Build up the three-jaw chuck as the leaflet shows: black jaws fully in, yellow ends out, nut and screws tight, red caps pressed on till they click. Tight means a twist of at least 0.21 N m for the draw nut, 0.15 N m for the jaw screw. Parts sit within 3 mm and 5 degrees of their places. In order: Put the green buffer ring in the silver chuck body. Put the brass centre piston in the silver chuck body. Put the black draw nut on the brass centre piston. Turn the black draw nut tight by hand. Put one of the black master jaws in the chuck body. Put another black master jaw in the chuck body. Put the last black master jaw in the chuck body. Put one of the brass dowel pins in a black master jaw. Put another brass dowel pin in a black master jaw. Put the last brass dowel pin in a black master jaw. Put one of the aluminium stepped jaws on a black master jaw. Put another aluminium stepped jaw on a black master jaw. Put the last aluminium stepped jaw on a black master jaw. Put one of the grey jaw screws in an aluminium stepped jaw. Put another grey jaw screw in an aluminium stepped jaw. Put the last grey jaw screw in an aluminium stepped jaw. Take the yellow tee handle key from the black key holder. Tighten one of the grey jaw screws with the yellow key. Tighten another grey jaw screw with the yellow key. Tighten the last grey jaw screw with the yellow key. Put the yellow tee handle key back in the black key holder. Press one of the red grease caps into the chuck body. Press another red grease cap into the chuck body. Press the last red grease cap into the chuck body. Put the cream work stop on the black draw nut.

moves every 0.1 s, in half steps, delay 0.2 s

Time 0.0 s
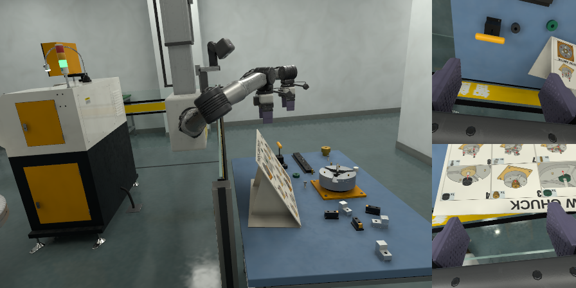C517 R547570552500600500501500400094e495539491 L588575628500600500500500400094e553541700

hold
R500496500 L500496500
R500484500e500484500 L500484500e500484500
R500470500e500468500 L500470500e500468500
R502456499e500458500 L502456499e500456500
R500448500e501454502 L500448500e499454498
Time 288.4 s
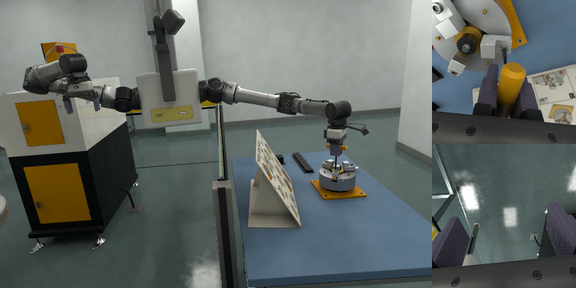C517 R366541532500600500401500488094e300510578 L615608532500600500431500427017e584565608

L502500500500622498500
L501500498500622498500
L501500498500622498500
L501500498500622498500
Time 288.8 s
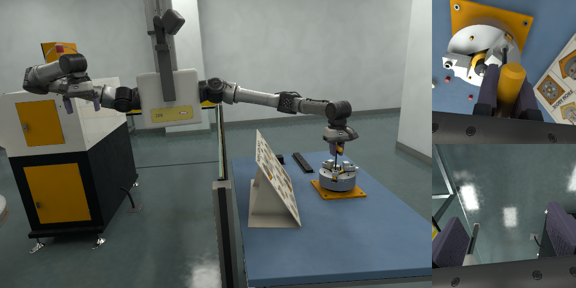C517 R366542532500600500401500489094e300510578 L615608532500600500400500508017e584564608

L500500498500620500500
L500500498500620500500
L500500500500622498500
L500500500500622498500
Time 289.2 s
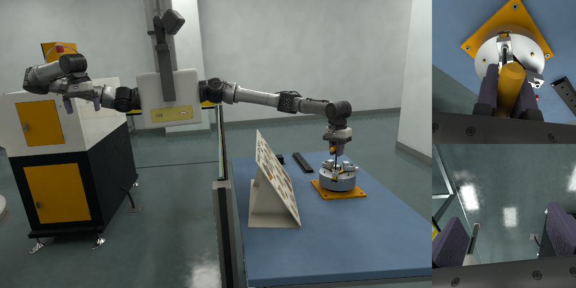C517 R366542532500600500401500489094e300510578 L615608532500600500444500583017e584564607

L500500500500622500500e502490501
L500500500500622500500
L500498500500616498500
L500498500500596498500
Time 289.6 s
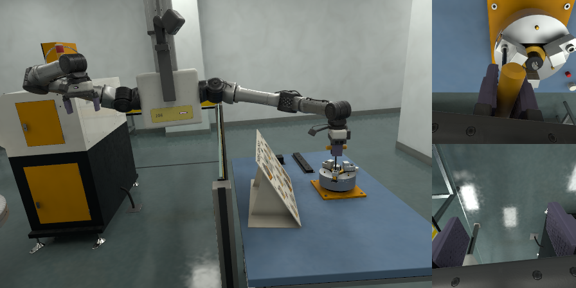C517 R366541532500600500401500489094e300510578 L615608532500600500540500592017e585562608

L500498498500572498500
L500498498500540498500
L500498498500516498500
hold
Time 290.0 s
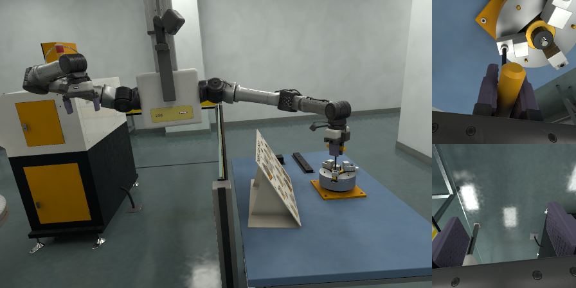C517 R366542532500600500401500488094e300510578 L615608532500600500584500555017e585562608

hold
L502498500500490500500
L502494500500480500500
L502470500500484500500
